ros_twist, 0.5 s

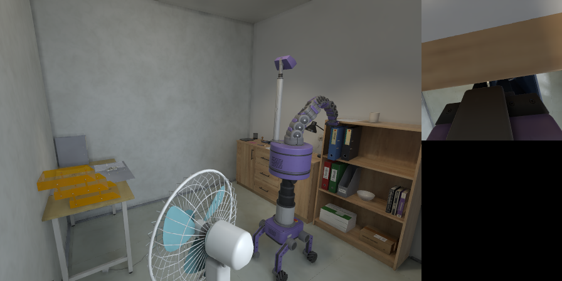R 727 28 287, 37 -1 -93, -1 -100 0, 26. Base. Camera -1493 -1104 671, 51 83 -22, 85 -53 0

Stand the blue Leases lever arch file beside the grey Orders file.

twist: {linear: {x: 0.004, y: -0.002, z: -0.008}, angular: {x: 0.01, y: -0.01, z: 0.00}}
gripper: {position: 0.000}
cmd_vel: {linear: {x: 0.000, y: 0.000}, angular: {z: 0.000}}
